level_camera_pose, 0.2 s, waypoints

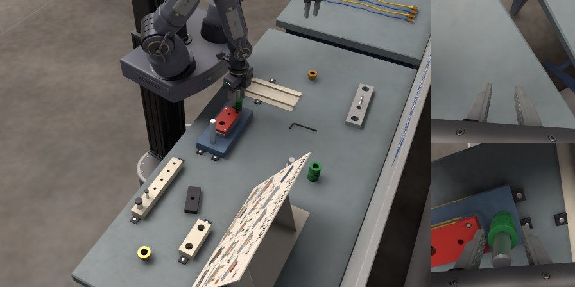R 76 1077 1211, 0 100 0, 64 0 77, 48. L 392 993 1642, 0 100 0, 93 0 36, 30. Base. Camera 1165, 0 74 68, 100 0 0
R519769553500600500564500577048 L598748661500600500593500536030 B500500500

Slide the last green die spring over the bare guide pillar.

R519765553
